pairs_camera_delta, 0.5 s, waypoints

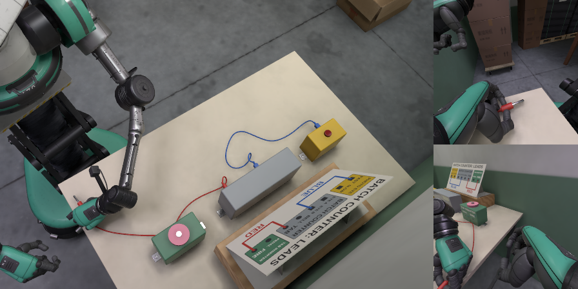R -440 291 1032, 36 4 93, 76 56 -32, 13, tips 17 27 106, 17 67 108, 6 43 74, -10 40 66, -21 39 60. L -419 197 1204, -37 3 93, 76 -56 32, 2, tips 19 -34 105, 19 -58 106, 6 -43 72, -10 -40 64, -21 -39 58. Base. Camera 1202, 8 -41 -91

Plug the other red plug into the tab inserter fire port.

R: position x=+0 y=+0 z=-1 rotation rx=-0.2 ry=+0.1 rz=+0.0 grip=+1 thumb thumb_x=+0 thumb_y=+0 thumb_z=+0 index index_x=+0 index_y=-1 index_z=+0 ring ring_x=+0 ring_y=+0 ring_z=-1 little little_x=+0 little_y=+0 little_z=-1 | L: position x=+1 y=-4 z=-8 rotation rx=+0.2 ry=+0.0 rz=+0.0 grip=-2 thumb thumb_x=+0 thumb_y=-8 thumb_z=-3 index index_x=+1 index_y=+7 index_z=-3 middle middle_x=+0 middle_y=+0 middle_z=-6 ring ring_x=+0 ring_y=+0 ring_z=-6 little little_x=+1 little_y=-1 little_z=-4 | base forward=+0 left=+0 turn_left=+0.0
